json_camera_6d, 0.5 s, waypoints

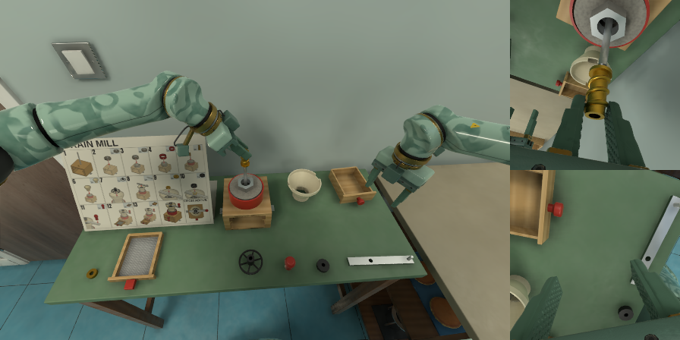R 350 61 566, -1 69 72, 55 61 -57, 70. L -28 -49 534, 56 42 71, -31 -69 65, 21. Base. Camera 1438, 0 -68 -73
{"right": {"position": [0.350, 0.061, 0.566], "rotation": [0.836, -0.391, 0.385, 0.549, 0.608, -0.573], "gripper": 0.070}, "left": {"position": [-0.028, -0.049, 0.534], "rotation": [-0.765, 0.592, 0.255, -0.314, -0.688, 0.654], "gripper": 0.021}, "base": [0.000, 0.000, 0.000]}

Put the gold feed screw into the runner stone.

{"right": {"position": [0.350, 0.061, 0.566], "rotation": [0.836, -0.394, 0.381, 0.548, 0.604, -0.578], "gripper": 0.070}, "left": {"position": [-0.028, -0.008, 0.578], "rotation": [-0.771, 0.585, 0.254, -0.313, -0.694, 0.648], "gripper": 0.000}, "base": [0.000, 0.000, 0.000]}
